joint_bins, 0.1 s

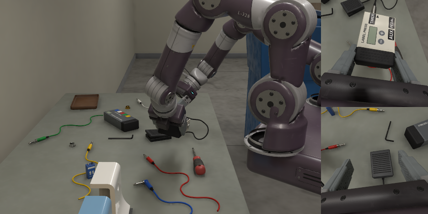R joints 9 73 -20 92 -104 -50 -132, 619 -109 116, 34 69 -63, 90 -44 0, 94. L joints 10 -3 64 95 82 42 26, 426 102 156, 34 -61 -71, -93 -35 -14, 70. Torso joints 716. Base. Camera -257 948 577, 62 -72 -31, -76 -65 -1

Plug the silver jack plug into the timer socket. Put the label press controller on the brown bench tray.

129 129 128 126 127 128 129 255 128 128 128 128 128 128 128 162 128 128 128 128
